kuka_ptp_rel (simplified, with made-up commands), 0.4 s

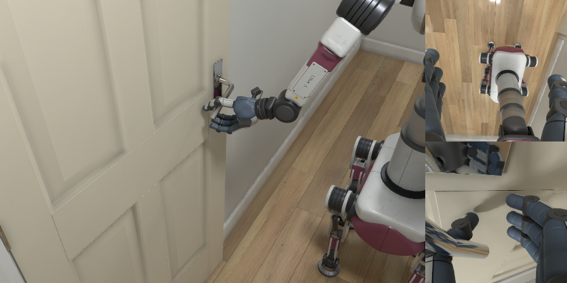R joints 105 -4 -23 100 -100 -43 -14, 491 -563 938, 16 -90 -40, -27 35 -90, 34, tips 0 -32 147, 23 21 146, 0 21 146, -23 21 146. L joints 131 32 67 106 122 82 -26, 456 124 1186, 0 0 -100, 0 -100 0, 126, tips 0 76 145, 23 -74 147, 0 -74 147, -23 -74 147. Torso joints 276. Camera 1380 -34 1753, -64 -38 -66, -52 86 0

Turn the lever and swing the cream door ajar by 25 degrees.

R: PTP_REL {A1 1.78, A2 -4.17, A3 8.37, A4 -5.32, A5 17.72, A6 -9.28, A7 -10.70}
R: GRIP(16.3)
R: SET_thumb({thumb_x 0.0, thumb_y 6.8, thumb_z -1.7})
L: PTP_REL {A1 0.07, A2 0.05, A3 0.03, A4 0.03, A5 0.03, A6 0.05, A7 0.00}
